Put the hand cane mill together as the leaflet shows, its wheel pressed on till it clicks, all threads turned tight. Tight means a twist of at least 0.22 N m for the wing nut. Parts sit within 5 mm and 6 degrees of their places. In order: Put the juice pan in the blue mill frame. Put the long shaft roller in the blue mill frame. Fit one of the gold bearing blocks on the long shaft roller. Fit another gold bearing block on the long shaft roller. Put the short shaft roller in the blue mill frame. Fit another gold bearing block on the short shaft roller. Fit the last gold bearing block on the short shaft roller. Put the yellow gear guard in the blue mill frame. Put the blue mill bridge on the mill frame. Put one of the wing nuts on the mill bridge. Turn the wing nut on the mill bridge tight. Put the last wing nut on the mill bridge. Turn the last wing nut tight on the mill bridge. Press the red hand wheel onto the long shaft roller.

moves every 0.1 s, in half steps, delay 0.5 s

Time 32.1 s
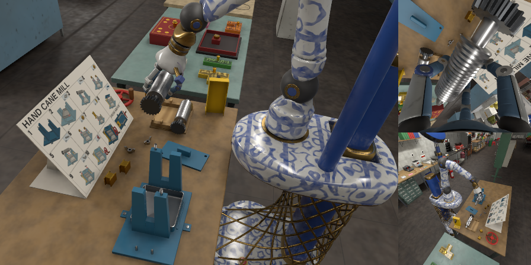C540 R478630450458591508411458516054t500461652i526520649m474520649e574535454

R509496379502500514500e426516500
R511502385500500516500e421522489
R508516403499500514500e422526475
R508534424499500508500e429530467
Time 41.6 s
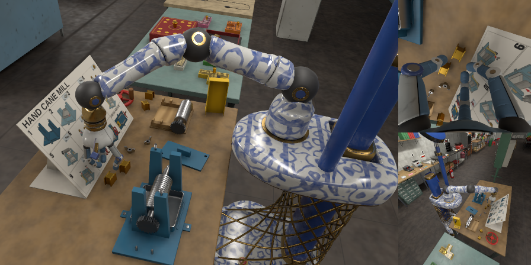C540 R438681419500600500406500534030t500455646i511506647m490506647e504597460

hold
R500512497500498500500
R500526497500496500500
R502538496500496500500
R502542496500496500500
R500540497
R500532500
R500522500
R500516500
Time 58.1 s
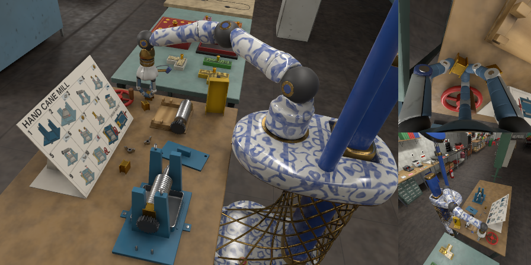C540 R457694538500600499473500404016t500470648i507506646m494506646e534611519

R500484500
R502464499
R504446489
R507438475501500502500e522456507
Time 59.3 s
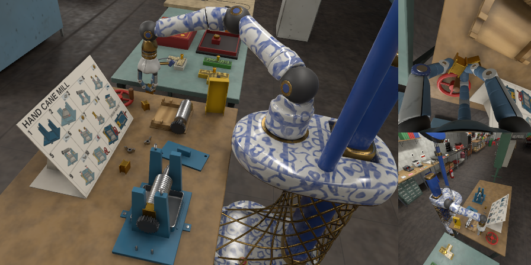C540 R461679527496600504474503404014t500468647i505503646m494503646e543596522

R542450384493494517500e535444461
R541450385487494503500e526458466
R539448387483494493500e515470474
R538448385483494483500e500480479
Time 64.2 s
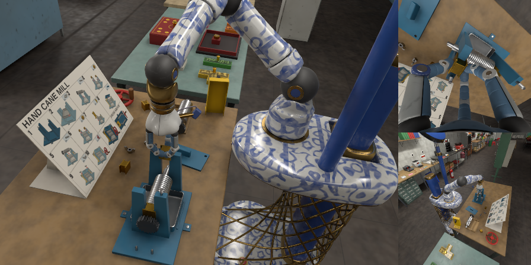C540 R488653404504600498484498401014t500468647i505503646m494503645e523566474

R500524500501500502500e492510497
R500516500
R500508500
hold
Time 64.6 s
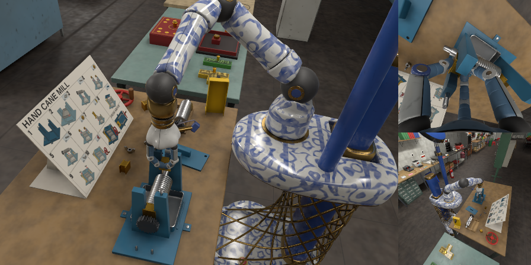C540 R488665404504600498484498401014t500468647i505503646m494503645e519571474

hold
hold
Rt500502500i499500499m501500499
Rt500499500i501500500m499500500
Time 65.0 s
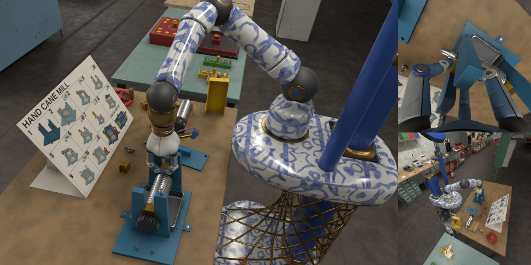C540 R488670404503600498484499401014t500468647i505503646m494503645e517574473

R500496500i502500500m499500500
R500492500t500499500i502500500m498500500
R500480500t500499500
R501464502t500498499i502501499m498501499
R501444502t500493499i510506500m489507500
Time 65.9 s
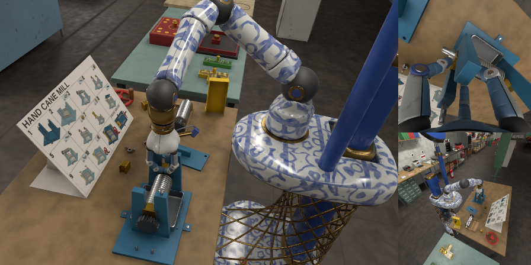C540 R488667404503600498484499401020t500465647i508504646m491504646e518573473

R511466567497528515500t500484500i517510500m484510500
R516482600494540524500t500491500e606440564
R518494622491548529500t500498500e630440565
R521500630491554526500t500503500e635448549
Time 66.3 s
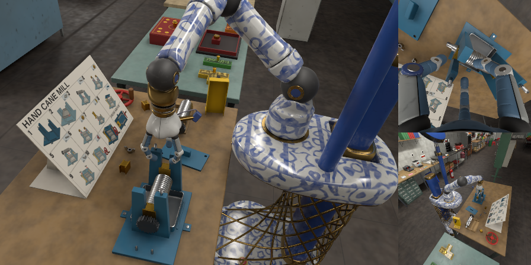C540 R488652404502600498483498401060t500451647i528516647m471516647e522567474

R520502633493558519500t500504500e625460532
R518504633494564508500t500505500m499500500e605472520
R518508633493568501500t500505500e580484513
R518520630493570495500t500505500e555492508
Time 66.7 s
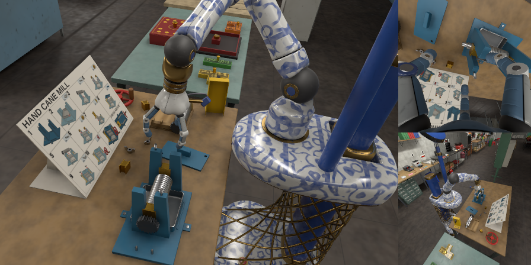C540 R490646420488599495461491408100t500434647i547527647m453527647e538556484

R517532626495566494500t500504500e532498507
R514546623495562497500
R514558620494556500500
R515564612493550504500t500501500
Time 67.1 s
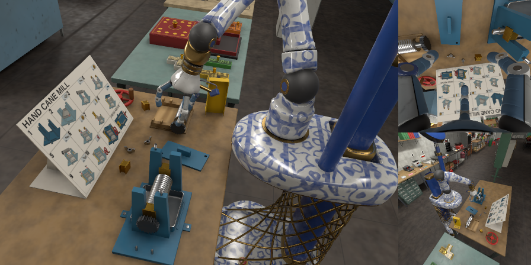C540 R493646449475597498427479435099t500439647i548528647m452528647e565547492

R514564602492544509500e498516525
R514560589494538511500e498518528
R512552577494530508500
R506544559497520505500
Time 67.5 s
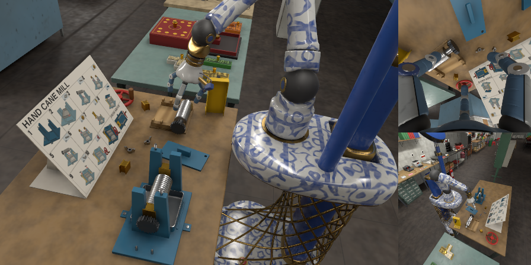C540 R497655476478597504405479478096t500443647i548528647m452528647e574546494

R503538543498514504500
R498530523
R497522508
R497512500
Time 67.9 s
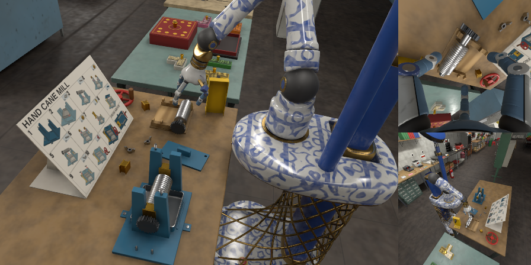C540 R500668496473596504404473510096t500444647i548528647m452528647e574550500

hold
hold
hold
R497516500500498500500
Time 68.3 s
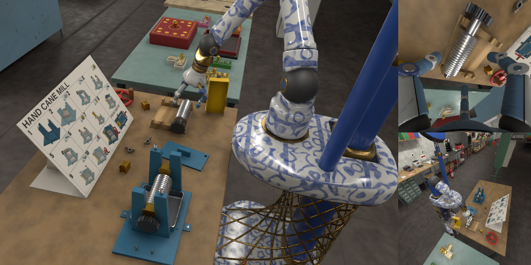C540 R500675504471596505406471519096t500444647i548528647m452528647e572554505

R494534500500496500500
R492546499
R487550501e455528512
R487548501e459530514
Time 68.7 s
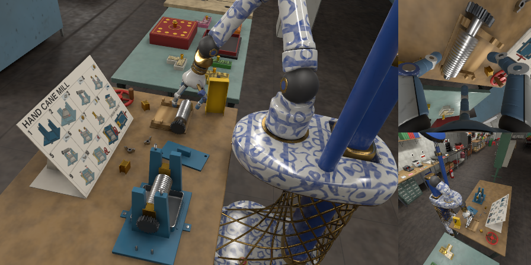C540 R499676504471596505406471518096t500444647i548528647m452528647e570554505

R489540502503500500500e466526513
R491528502e477520510
R494520502e485516507
R497510503
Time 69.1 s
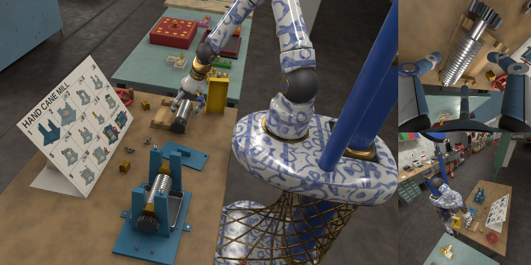C540 R498684503471596504406471517096t500444647i548528647m452528647e565557506

hold
hold
Rt500511500i491495500m509495500
Rt500527500i482489500m518490500
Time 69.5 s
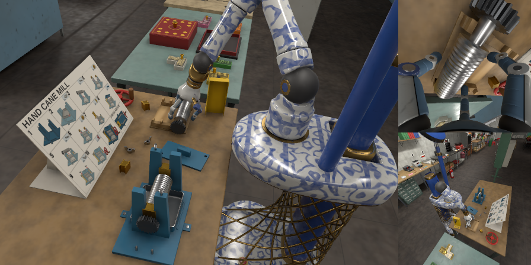C540 R496692504471596505406471516096t500444647i548528647m452528647e557563509

Rt500524501i482490500m518490500
Rt500522501i483490500m516491500
R499500498t500522499i484490498m515490499
Rt500526497i485487497m514487498
Ri490487498m511486498
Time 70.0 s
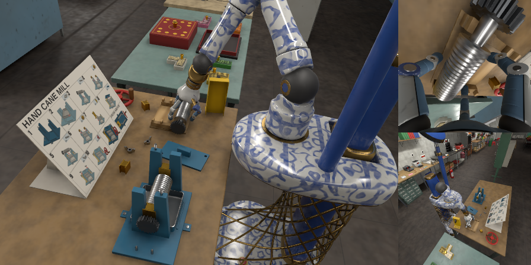C540 R496692504471596505406471516086t500450647i544526647m455526647e556564510

Ri495487498m506486498
Ri497487498m504487498
Ri498487499m502487499
hold
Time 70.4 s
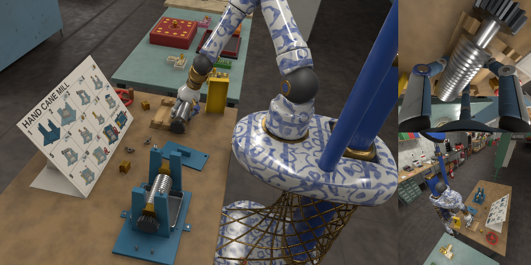C540 R496693504471596505406471516057t500461651i528521648m472521648e557564510

hold
R496482501
R494464500
R497442497498500501500
R501420489
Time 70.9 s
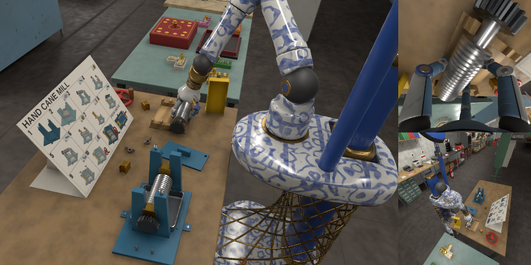C540 R496692504472596505406471516055t500462652i527521649m473521649e557564510

R489414469
R476418444498498501500e523470469
R464416425500498503500e511470461
R461410415501500504500e505468451
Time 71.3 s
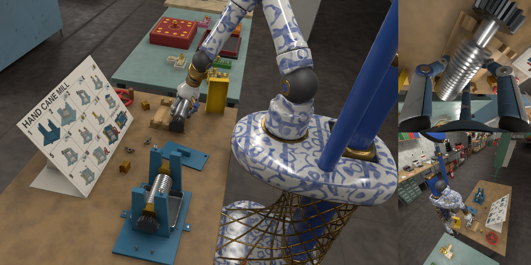C540 R495688504471596505406471516056t500461652i528521650m473521650e557562508

R460408408500500506500
R460410408498500507500
R458410409
R460410408500500506500
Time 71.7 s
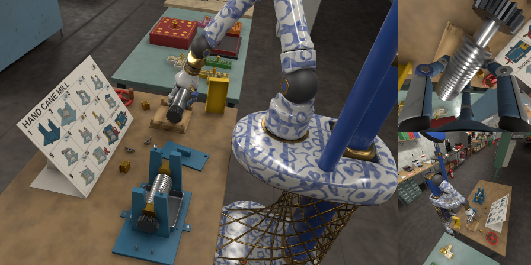C540 R492672496470595505406470516056t500461652i527521650m473521650e565553501

R464418401500500506500e495484454
R472428392500500506500e490486455
R484444384499498508500e490488445
R496458376499498508500
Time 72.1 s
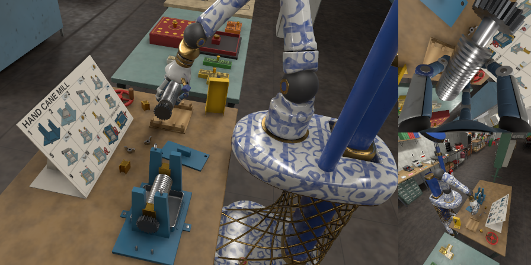C540 R483654477467594506407466516056t500461652i527521650m473521650e567545490

R508474372500500506500
R513488372500500506500
R516496372500500506500e466502458
R520496374500500506500e456510467
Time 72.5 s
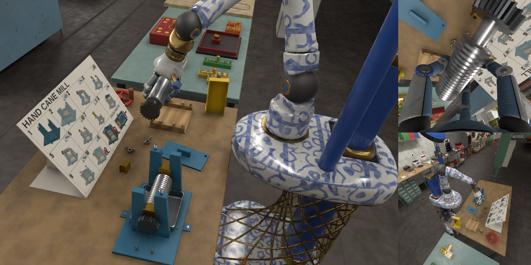C540 R476638455463593507409462516056t500461652i527521650m473521650e566541479

R520496374500500506500
R522494375500500506500
R519496388
R517502406500498503500
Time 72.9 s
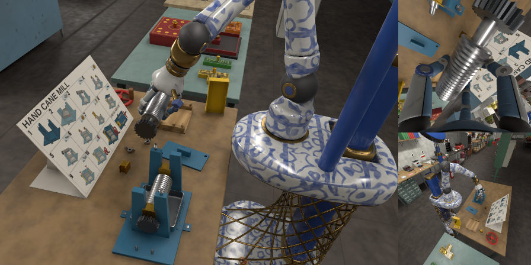C540 R477635428458590508411457515056t500461652i527521650m473521650e563538465

R512516434500498503500e455524470
R510528457e462522477
R506526482
R503516495498500501500
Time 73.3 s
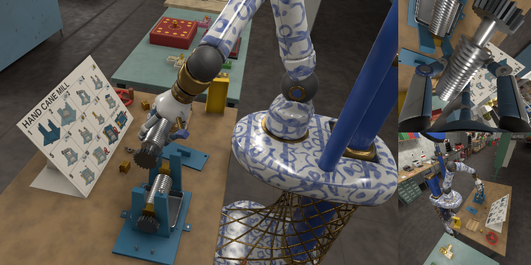C540 R481635401454589509413454515056t500461652i528521650m473521650e552541457

R503504500
R503496500
hold
hold
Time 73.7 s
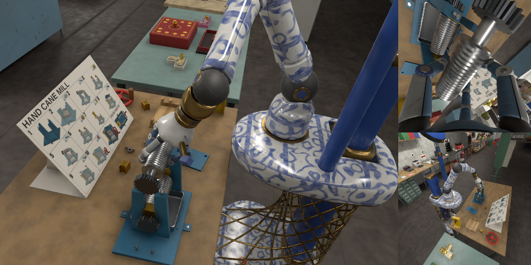C540 R483640388453588509413452515056t500461652i528520650m473521650e542546449

R503494500
hold
hold
hold
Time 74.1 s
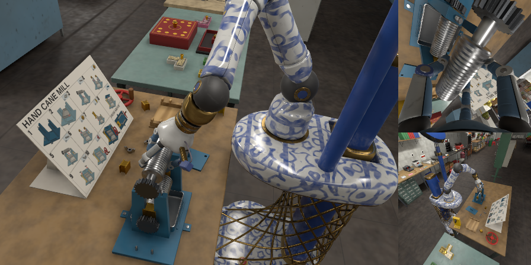C540 R483642388453588509414452515056t500461652i528521650m473521650e541547448

R500506503499500498500
R498520504
R497528505497500500500
R500528503
R501524502499500498500
R503522500
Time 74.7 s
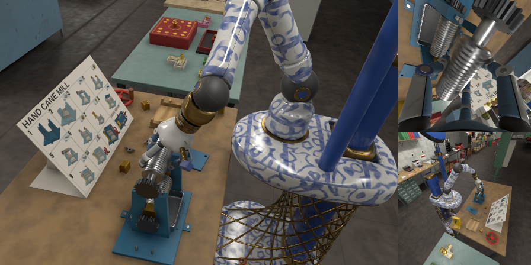C540 R483642388453588509414452515056t500461652i528521650m473521650e541547448

R503528500
R503532500
R503536500e475520493
R501536502e475522493
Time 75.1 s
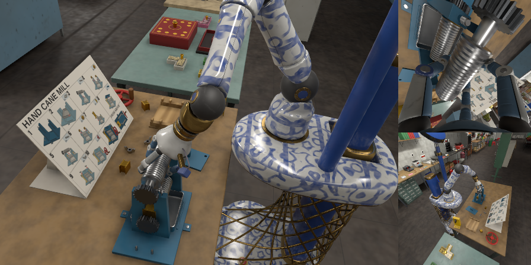C540 R482650389453588508413452515056t500461652i528520650m473521650e538549447

R501528502
R503518500
R503512500
R503510500
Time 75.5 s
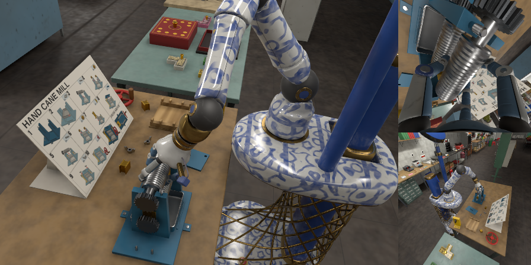C540 R483657389453588508413453515056t500461652i528520650m473521650e534552445

hold
hold
hold
Rt500504499i508504500m492504500
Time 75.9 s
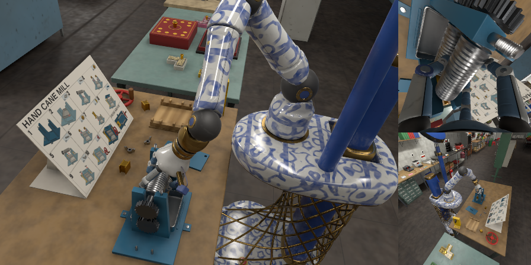C540 R483664389454588508413453515056t500461652i528520650m473521650e529556443

Rt500473496i514508499m486508499
Rt500472496i517509499m483509499
Rt500472495i513506498m487506498
R498506501t500490496i501498499m498498499
Rt500505498i495494498m504494498
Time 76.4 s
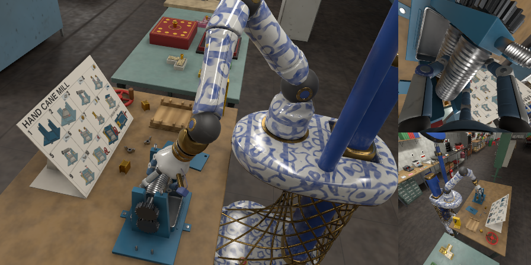C540 R483666389454588508413453515056t500461652i528520650m473521650e529557443

Rt500511500i492492498m506494499
Rt500511500i495495499m504496499
Rt500507500i499498500
R500500500i500499500
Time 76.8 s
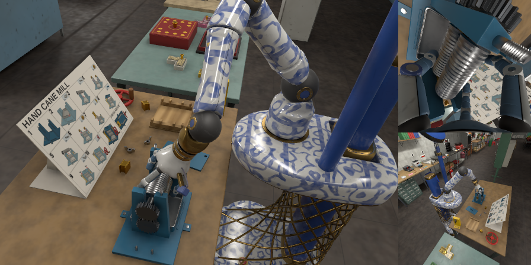C540 R483665389454588508413453515096t500434649i542529649m458529649e529557443

hold
Rt500501500
R503498500i501498499
R506484500
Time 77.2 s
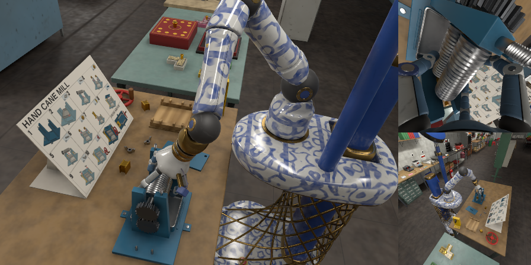C540 R483666389454588508413453515082t500441647i537522647m462523647e528557443

R509468498m501498500
R514452498
R516438497m501499500
R510422499496502498500i499501501
R498414504490502495500t500501500m500500499e547466542
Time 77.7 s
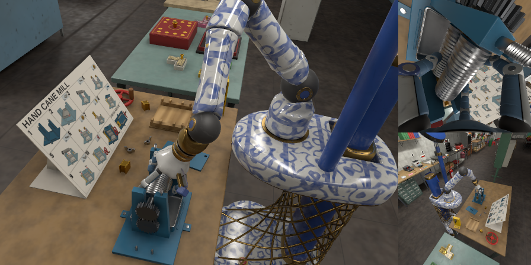C540 R483666389454588508413453515079t500445647i537522647m462523647e528557443

R472420519479500494500e542472561
R439436537469500498500e532482573
R413464552467502505500
R398490559471502509500
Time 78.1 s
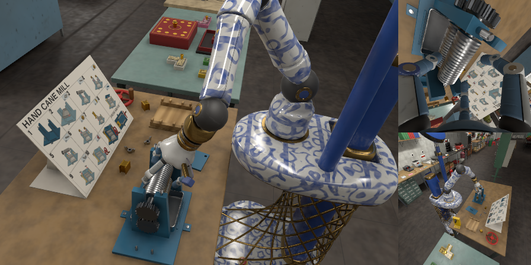C540 R486654388454588507413453516078t500445647i538520646m463521647e535552445

R393506563479504513500
R397518568489508512500e463530537
R413538570502510499500
R428560573508512482500
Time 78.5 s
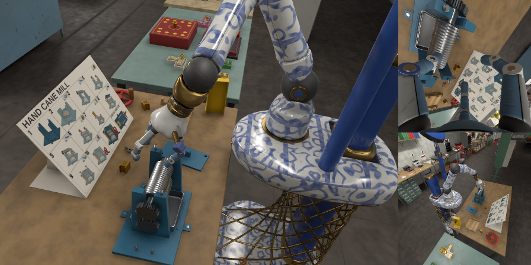C540 R477639393456589492412458524077t500446647i537521647m463521646e544546457

R452580570514512464500
R477592568516510452500
R494594558512508450500e427592510
R501588552509506455500e437590507
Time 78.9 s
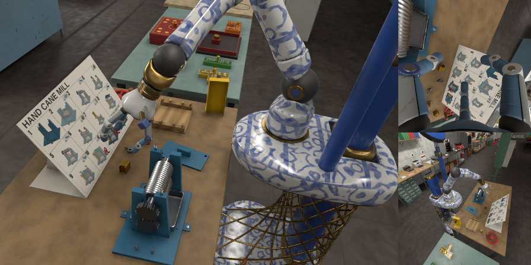C540 R455641406450585483416457533077t500446647i537521647m463521646e539550467

R502576546507504465500
R502568538505504475500
R502558530503502485500
R500546521501502492500
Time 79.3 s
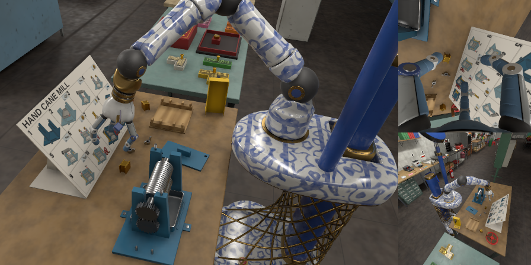C540 R447658421475597495409478536077t500446647i537521647m463521646e523566472

R501534513
R500522503
R500510500
hold
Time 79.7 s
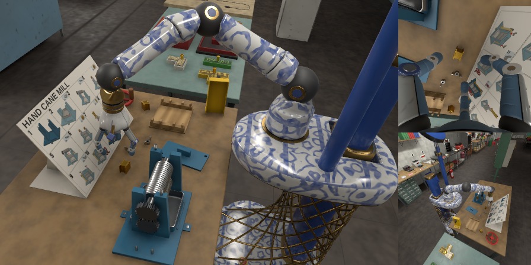C540 R447675430498600500408499539077t500446647i537521647m463521646e512582474

hold
Rt500509500i491495500m509495501
Ri489494503m509495504
Ri489494503m510495504
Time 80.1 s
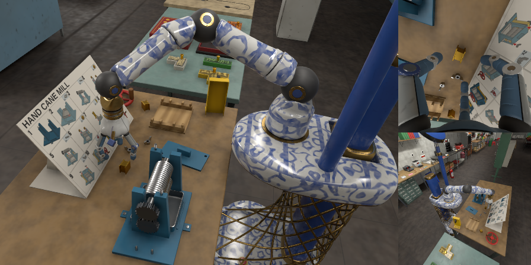C540 R447681432501600500408501539077t500446647i537521647m463521646e510587474

Ri488493501m512493501
Ri485491498m515491498
Ri485491497m516490497
hold
hold
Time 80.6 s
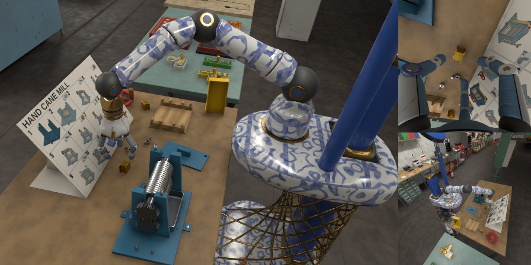C540 R447681432501600500408501539062t500453647i530517649m469518649e510587474

hold
hold
R500510500500494500500
R502522499500486500500
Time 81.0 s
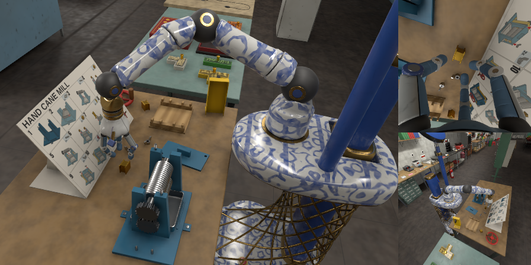C540 R447681432501600500408501539037t500454647i514508648m485508648e510587474

R500534497500482500500
R499540498498482501500e490528504
R499540498e492528507
R500534500500496500500e493524501
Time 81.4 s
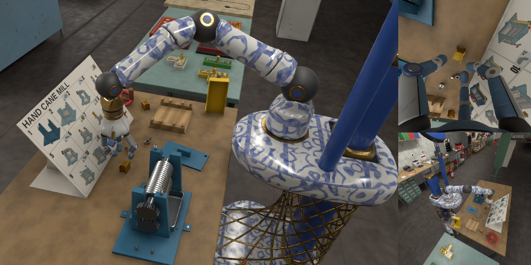C540 R447681432501600500408501539030t500455647i511506647m489506647e510587474

R500526500
R500518500
R502510499
hold
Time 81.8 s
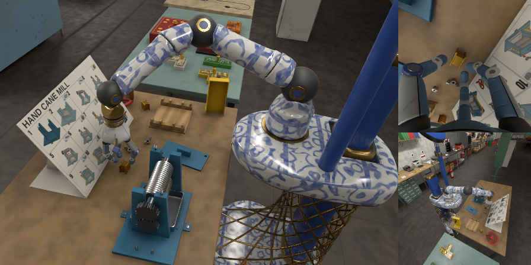C540 R447689432500600499404501527030t500455647i511506647m489506647e508592474

hold
hold
Rt500517500i493496497m507496497
hold
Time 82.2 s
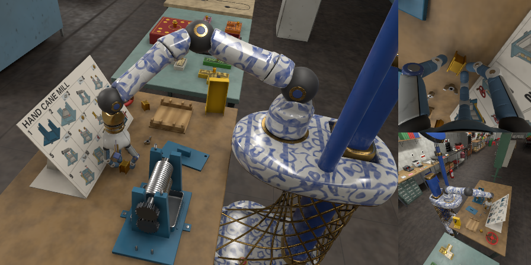C540 R447694432501600500404501527030t500455647i511506647m489506647e507596474

hold
Rt500510499
Rt500513497i495497498m505497497
Rt500516495i493495496m508495495
Rt500518493i490492494m510493493
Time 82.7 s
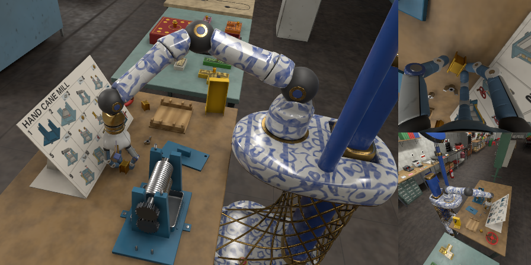C540 R447694432501600500404501527021t500463647i508504646m492504646e507596474

Rt500519492i488489492m512490492
Rt500520491i486487490m514487490
Rt500520490i485484487m515484487
hold
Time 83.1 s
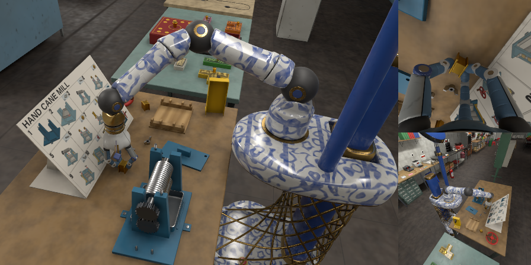C540 R447694432501600500404501527016t500469648i507505646m494505646e507596474

hold
R500484500
R500464500
R502446499
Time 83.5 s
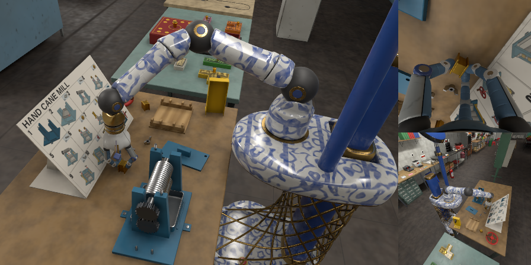C540 R447694432501600500404501527014t500471647i506505646m494505646e507596474

R505434493501498502500
R508424482501486507500e518452503
R515420471502472511500e527444506
R520410465503460524500e540426510
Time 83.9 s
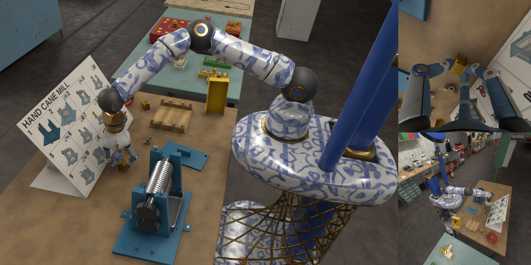C540 R447692432501600500404501527014t500469646i506504645m494504645e507595474

R523402459502452536500
R527400452501448544500
R531406447501446544500
R536420434504442539500e561434500
